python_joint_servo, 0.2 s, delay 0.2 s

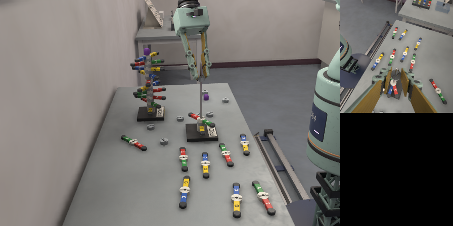R joints 23 32 122 34 53 26, 566 -65 260, -12 54 -83, 97 22 0, 29. Torso joints 149. Camera 678 1141 645, 1 -91 -41, -100 1 -4
arm.servo_j([0.404, 0.555, 2.132, 0.596, 0.918, 0.462])
arm.gripper.move(0.029)
torso.move(0.149)

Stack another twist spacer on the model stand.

arm.servo_j([0.402, 0.693, 2.162, 0.685, 0.774, 0.328])
arm.gripper.move(0.020)
